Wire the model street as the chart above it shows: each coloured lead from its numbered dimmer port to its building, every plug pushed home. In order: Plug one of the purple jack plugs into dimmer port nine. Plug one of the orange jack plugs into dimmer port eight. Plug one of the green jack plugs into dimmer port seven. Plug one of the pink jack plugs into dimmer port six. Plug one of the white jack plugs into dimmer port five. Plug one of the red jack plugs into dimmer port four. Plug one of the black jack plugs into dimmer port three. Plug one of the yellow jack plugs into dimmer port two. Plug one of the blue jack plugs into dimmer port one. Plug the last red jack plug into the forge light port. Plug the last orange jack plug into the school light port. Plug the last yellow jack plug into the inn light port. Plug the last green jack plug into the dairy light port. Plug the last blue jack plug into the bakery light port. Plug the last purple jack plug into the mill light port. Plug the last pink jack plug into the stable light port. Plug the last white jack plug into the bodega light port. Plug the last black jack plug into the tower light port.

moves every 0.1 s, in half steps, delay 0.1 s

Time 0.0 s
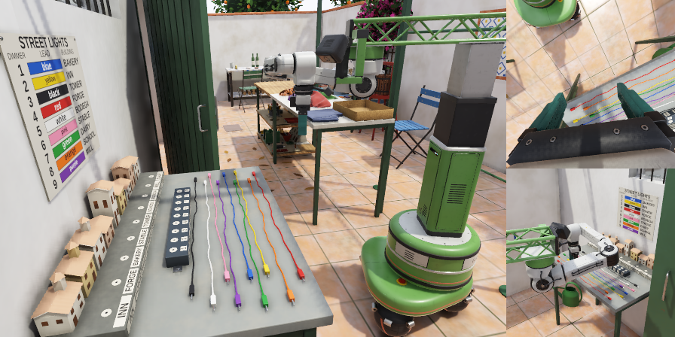C522 R545583530500600500485500401094e528535611

hold
R500496500
R500488500e500488500
R500476500e500476500
R502466501e500466500
R502458501e500460500
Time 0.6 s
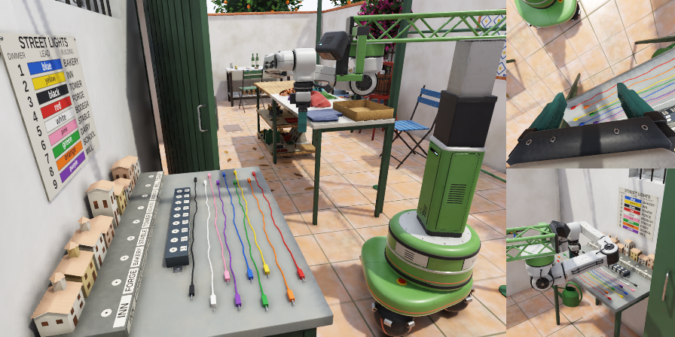C522 R545579530500600500485500401094e528530611

R500448500e500452500
R500444500e501448498
R501448498e501450498
R501458498e500458500
R500464500e500464500
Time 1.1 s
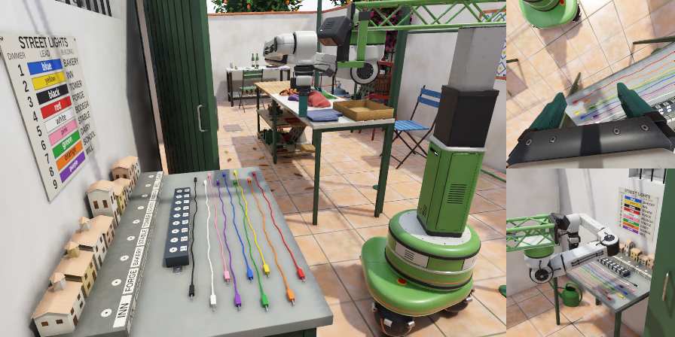C522 R545566530500600500485500401094e528517611

R500464500e500464500
R500462500e500464500
R500462500e500464500
R502464501e500464500
R502464501e500464500
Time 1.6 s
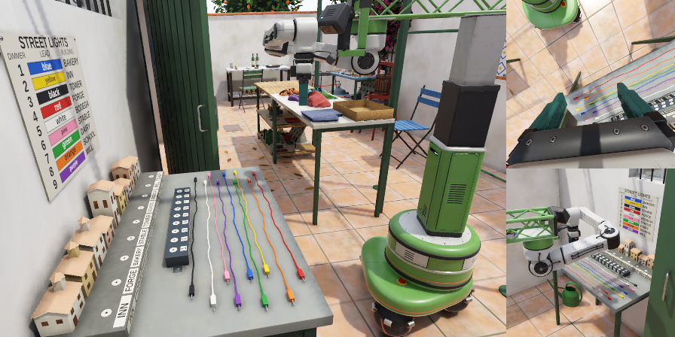C522 R545556530500600500485500401094e528508611

R500464500e500464500
R500464500e500464500
R500464500e500464500
R500464500e500464500
R500462500e500464500
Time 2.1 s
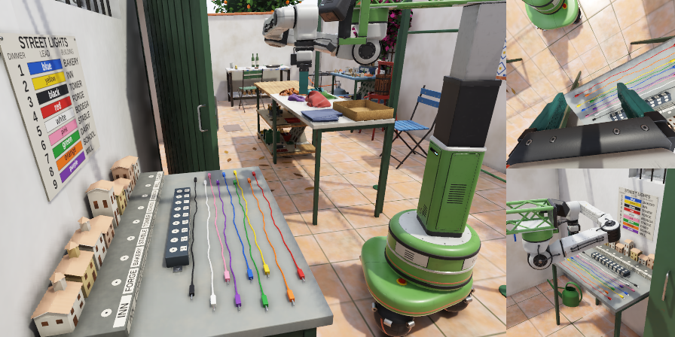C522 R545546530500600500485500401094e528498611

R500464500e500464500
R502464501e500464500
R502464501e500464500
R500462500e500464500
R500468500e500466500
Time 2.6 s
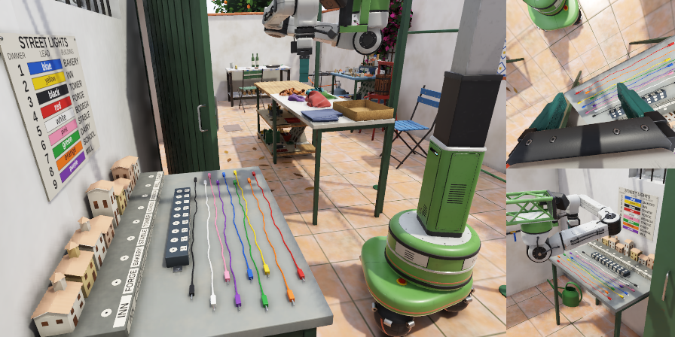C522 R545536530500600500485500401094e528488611

R500478500e498472499
R500490500
hold
hold
hold
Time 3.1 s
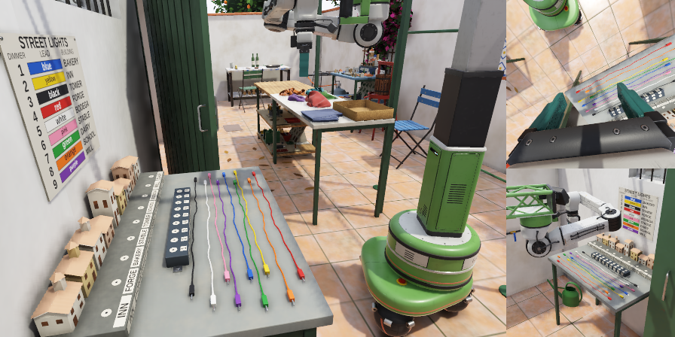C522 R545534530500600500485500401094e528485611

hold
hold
B502502501
B506507504
B510513507
B514519510
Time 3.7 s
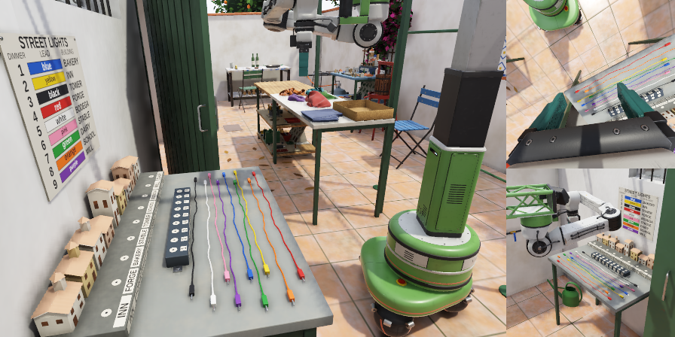C522 R544534527500600500486500401094e525485606

B519524513
B523529516
B526533518
B528537520
B531541523
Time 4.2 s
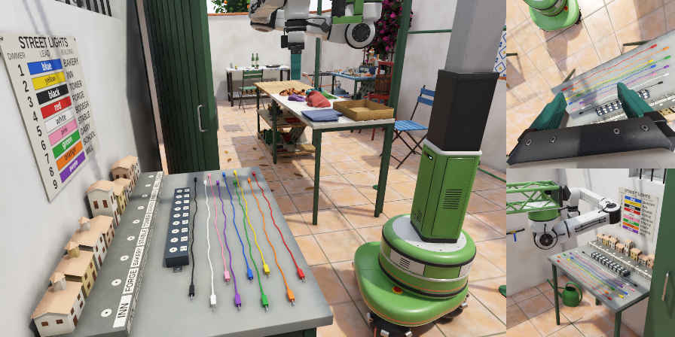C522 R534534507500600500491500400094e512485586

B534544524
B535545524
B535546525
B535547526
B535546525
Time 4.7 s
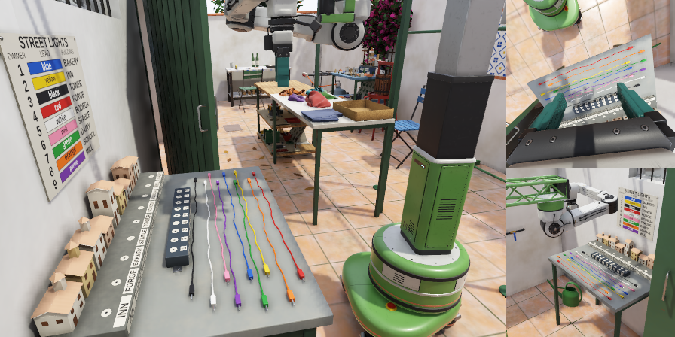C522 R519534466500600500501500400094e487485538

R502498501 B534544524
B533542523
B531540522
B528536520
B524532517
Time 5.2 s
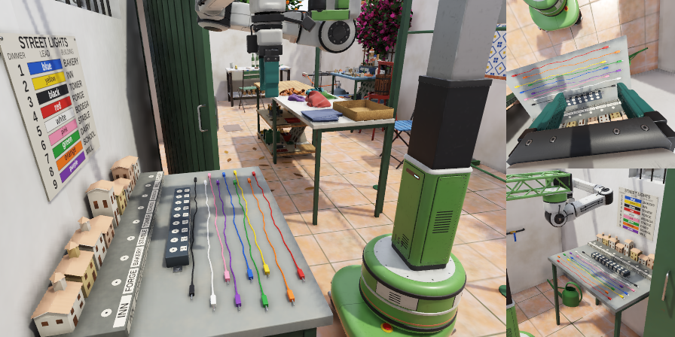C522 R510534429500600500510500401094e471485500

B521527514
B517521512
B512516509
B508511505
hold
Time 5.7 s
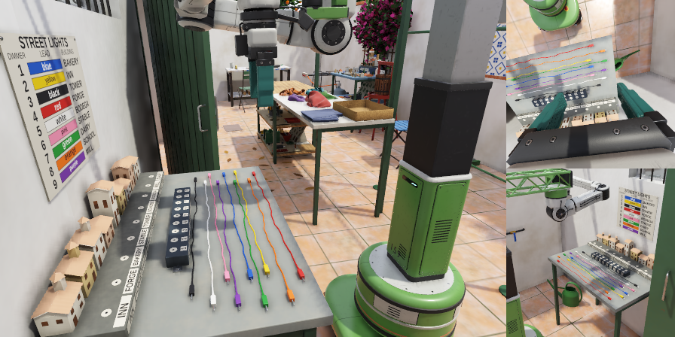C522 R506533410500600500515500401094e465485481

hold
hold
hold
hold
hold
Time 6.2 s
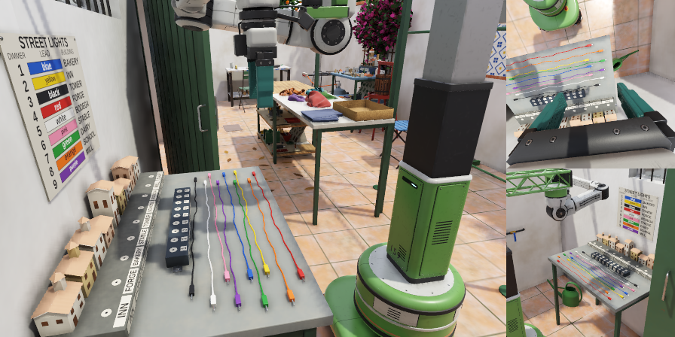C522 R506534409500600500515500401094e465485480

E494501
E473506
E442513
E409520
E383526
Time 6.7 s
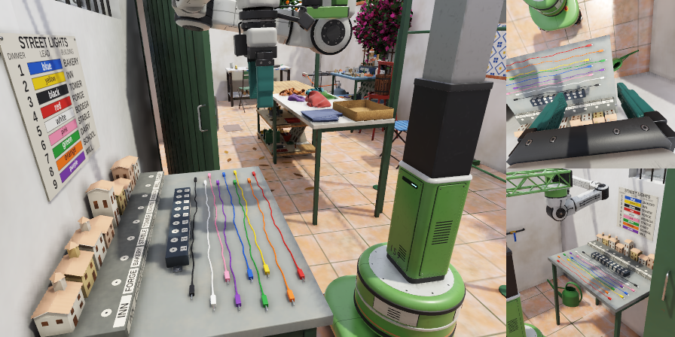C522 R506533409500600500515500401094e465485481

E368529
E368529
E381526
E408520
E443512
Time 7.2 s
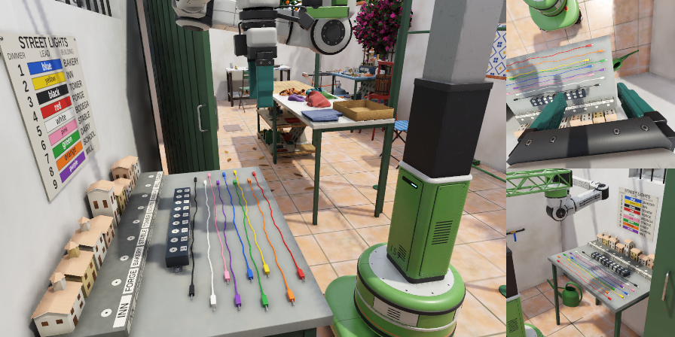C522 R506533409500600500515500401094e465485481

hold
hold
hold
hold
hold
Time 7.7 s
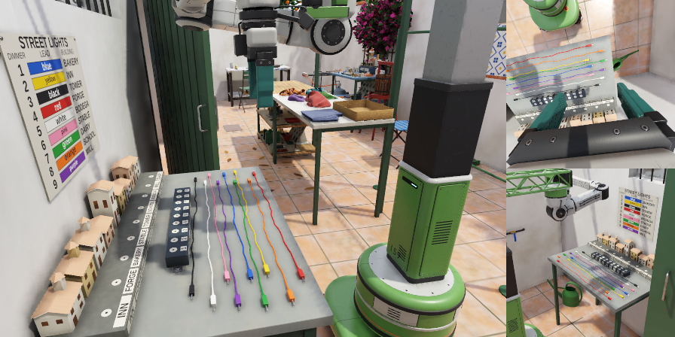C522 R506533409500600500515500401094e465485481

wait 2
R502500500
R504502497498502498500
R509506492495504495500
R512508488492506491500
R517512481492506487500
R521514478490508485500
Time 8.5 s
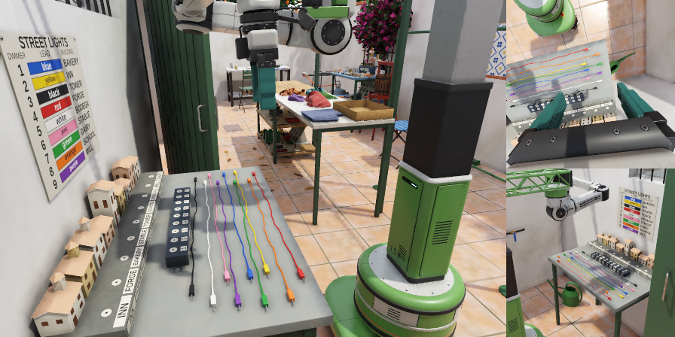C522 R508535407505600496511495401094e465487481

R526514474487512482500
R531514469484514478500e495540505
R537514464482516475500e497542505
R540512461481518471500e495550509
R542508459480522467500
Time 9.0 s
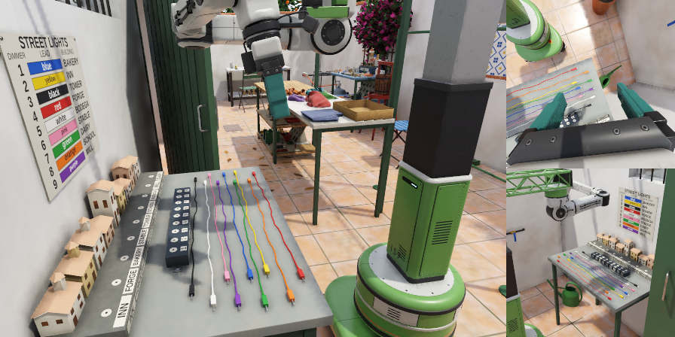C522 R516539399523595481497481402094e464496481

R545502454480524463500
R547496452479526459500
R547490450479528455500e507572507
R544482448478528451500e510574511
R542474447479530447500e514580510
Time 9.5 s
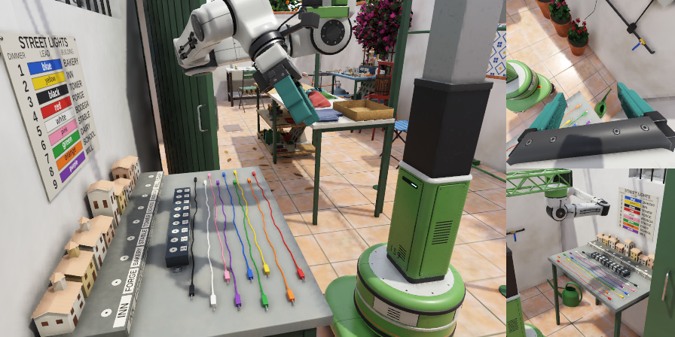C522 R529538385550573454461471412094e465518483

R538466447481532442500e519586507
R531456451480534438500e524590512
R521448452479534434500e530592511
R511442456481534430500e536592510
R498438460482532426500e544594509
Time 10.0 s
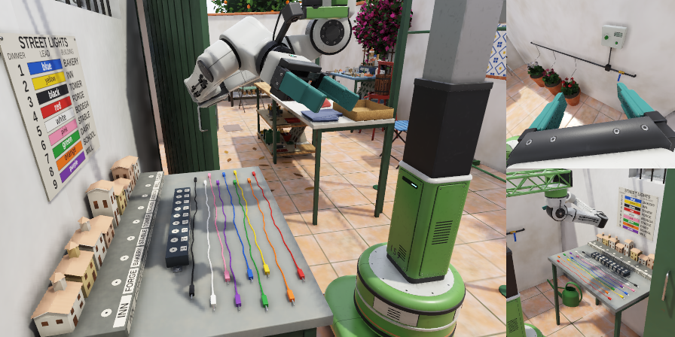C522 R536526371562529427425492434094e471541485

R484436466482532424500e552594508
R469436473481532420500e558594507
R456438481480530416500
R442444489480530414500
R429452499480528414500
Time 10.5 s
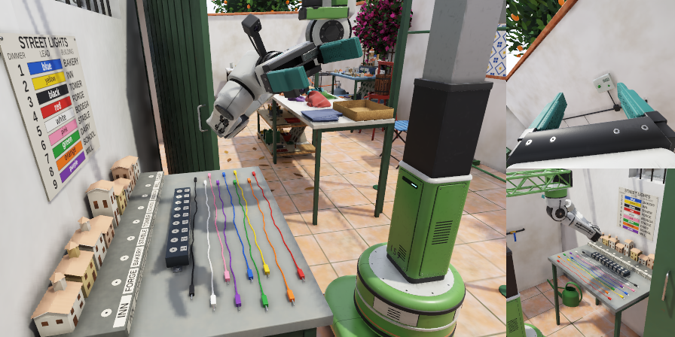C522 R528511365543480412421538452094e483560487

R419462511478528412500
R408476519478528412500
R403492530476526413500e595568501
R401508540472526413500e607568497
R403524550470526414500e607560495
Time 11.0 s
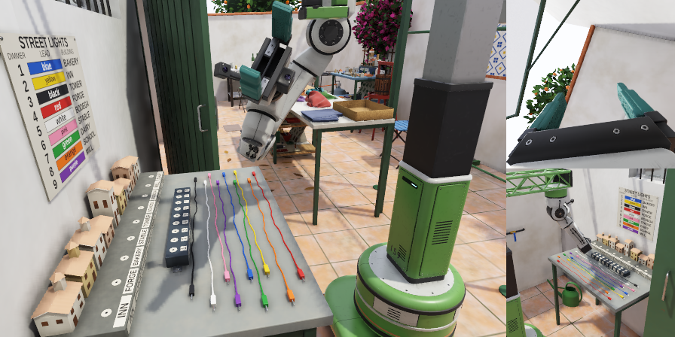C522 R502505371484447417465582454094e509582488

R406540558468528416500e601550496
R413556565469528418500e602540494
R422570571467530420500e602532494
R433584576465532423500e600526492
R436592581465532421500
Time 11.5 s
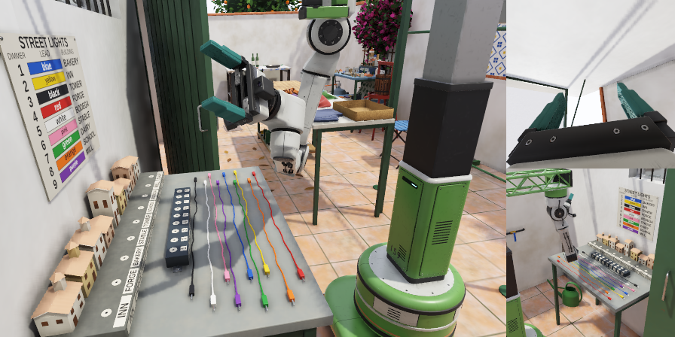C522 R480521388428460444511573433094e537593487

R438598583467528420500
R445606576473524421500
R460618565477522423500
R479626556484518424500
R500628551488516427500
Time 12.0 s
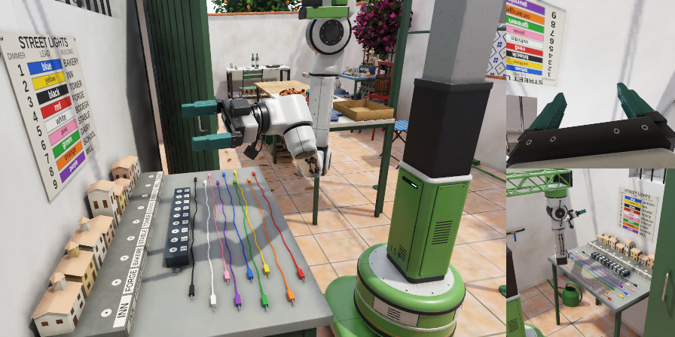C522 R468551407406512467535537414094e551595486

R517624544493512432500e529502503
R531618540498510436500e522502509
R545618539500508435500e518500513
R550604536503508443500
R552588532504506451500
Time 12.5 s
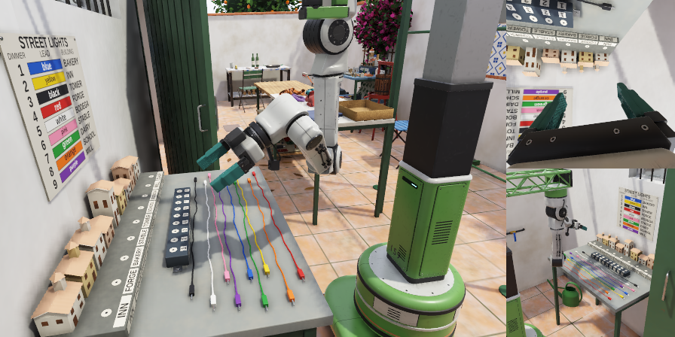C522 R475579417422557473541514410094e558595487

R554574532505504455500e514500512
R553564530506502459500e508500515
R551554526506502465500e508500513
R545544525507502470500e508500511
R540534522506500475500e506500509
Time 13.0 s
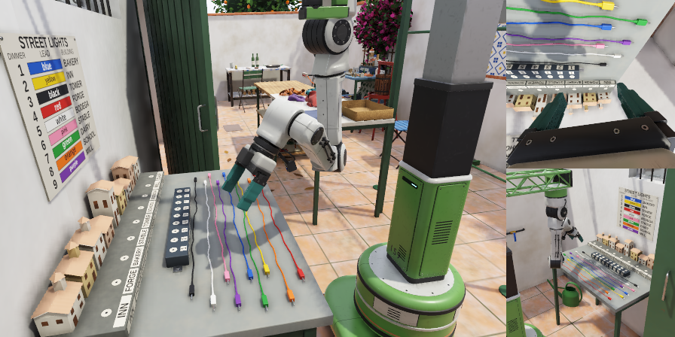C522 R489597425448582479541503409094e563595491

R533526519505500479500
R527520514505500483500
R518514511504500489500
R511508506501500494500
hold
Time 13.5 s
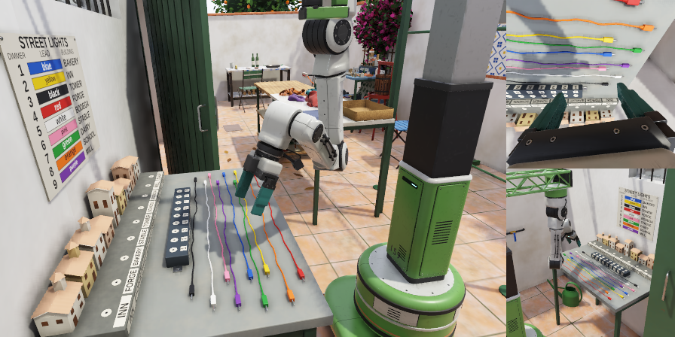C522 R496603429461590482542500409094e565595493

hold
hold
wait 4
R484514478494504491460
R471528458487510480460
R468534454481518469460
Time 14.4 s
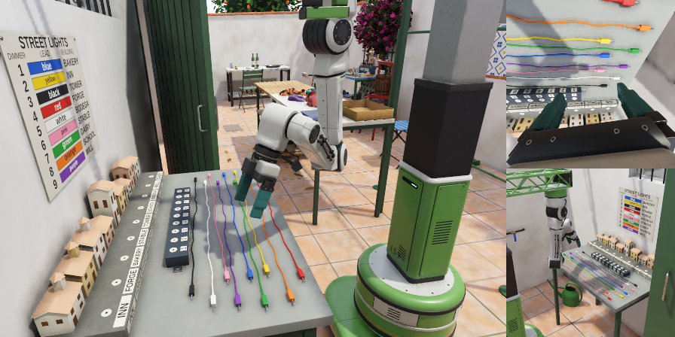C522 R494605426465592480540495408094e563595492

R477534459478522461500
R482532464477526459460
R487530468479528459460
R492528473483530458460
R492524477483532458464
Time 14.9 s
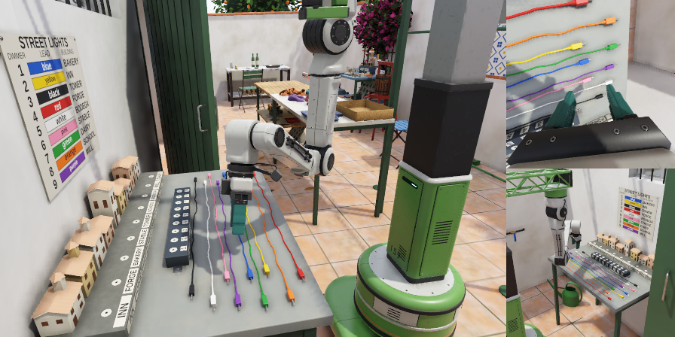C522 R489615415495594467507467406048e549595486

R495522481485534460500
R497522482485534460500
R497520482486534462500
R495518485488534461500
R498518486488536463500
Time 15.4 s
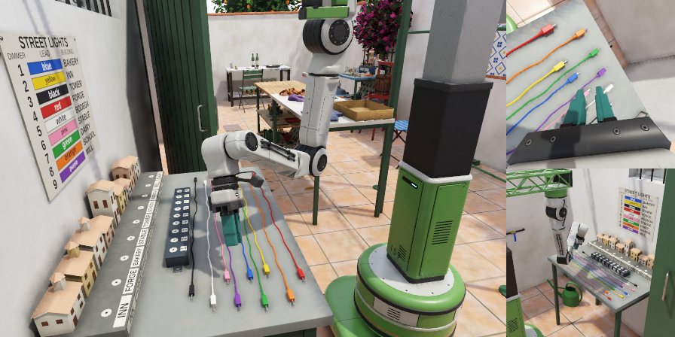C522 R488620411515588455469461414021e545594486

R496518488488538463500
R498516488488538463500
R498516488488538465500
R500516490488538465500
R499514492488540465500
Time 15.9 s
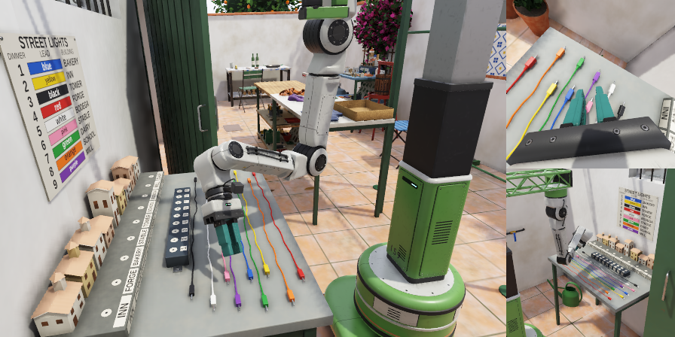C522 R487626407524574437426472438021e545594487

R499512492488540465500
R501514492489540467500
R501514492489542469500
R500518490489540469500
R501526484492532477500
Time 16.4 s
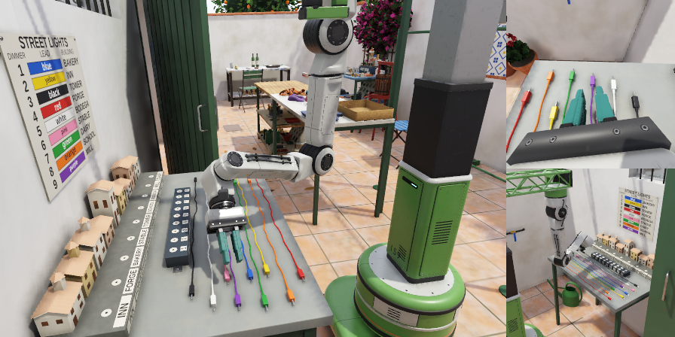C522 R487630404518560422404494473021e552595490

R503532479494520487500
R504522485497510494500
hold
hold
hold
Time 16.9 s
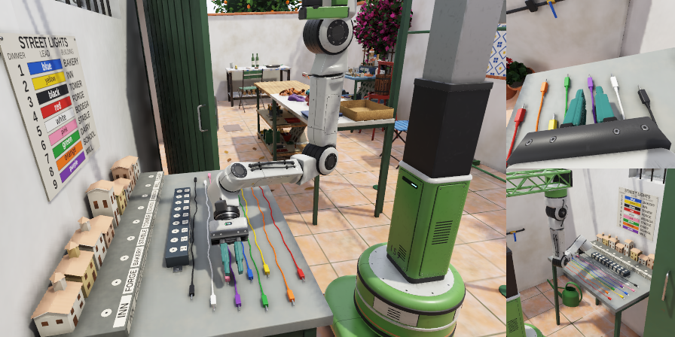C522 R488634402514557419402500483021e554595490

R503504483
R506508465
R508514460
R506516465
R505520471
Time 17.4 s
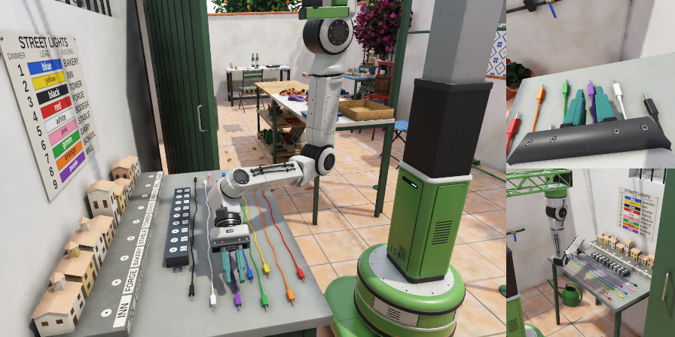C522 R489637395514557419402500482021e552595489

R505520479
R504518485
R502516489
R501510496
hold
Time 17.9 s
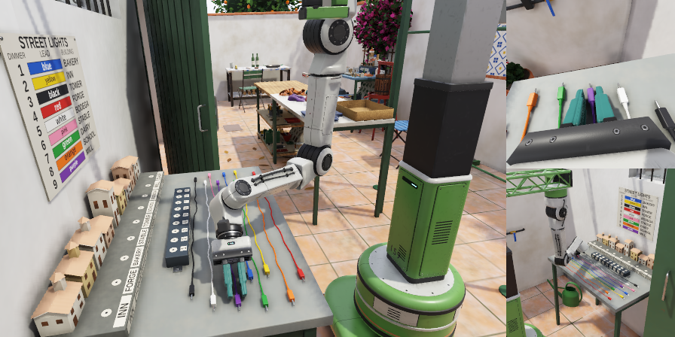C522 R490642390514557419402500482021e549595488

hold
hold
R500500500500500500479
hold
hold
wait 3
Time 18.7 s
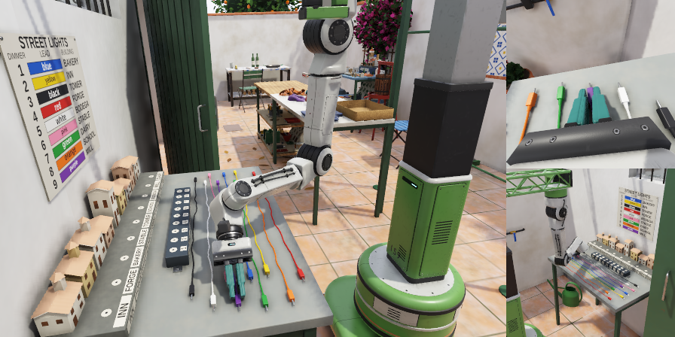C522 R490642390514557419402500482011e549595488

hold
hold
R489470508503498506500
R479440518506498515500
R471422531513498528500
R466418540518498540500
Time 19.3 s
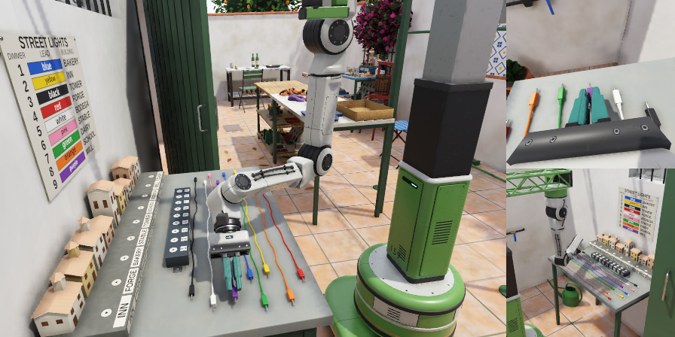C522 R487634393510561422402493481011e551595489

R458420553523500545500
R454426564525502545500
R450438577527504542500
R447448585529506540500
R446458594530506538500
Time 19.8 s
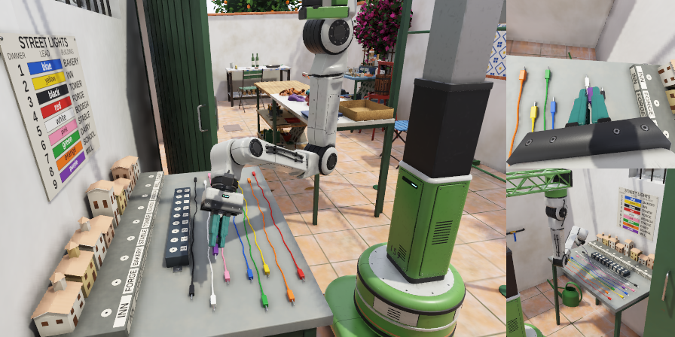C522 R475615410482576437411460477011e554595490

R447466598530508534500
R447474602529510530500
R448480604530512526500
R448486606532512521500
R448488608531512519500
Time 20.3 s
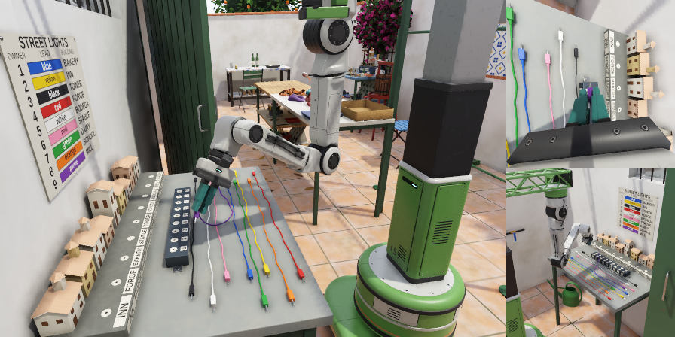C522 R462607433458580458422444472011e556595491

R450490607533512515500
R452492607532512511500
R452494607533512505500
R454496607533512501500
R455498609534512499500
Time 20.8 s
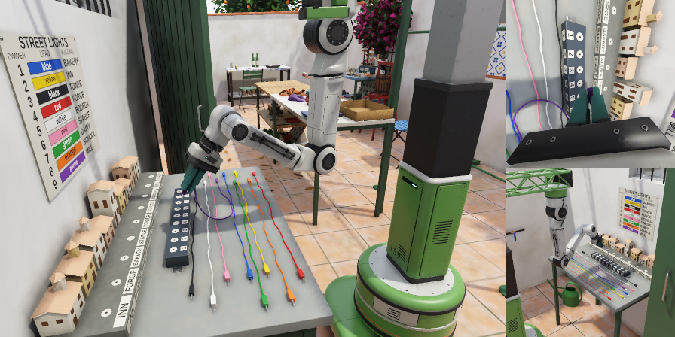C522 R448605465445583490425446462011e550595491

R457500608536510496500
R459502608535508492500
R461506608536508486500
R462514605538506484500
R464524603538504482500
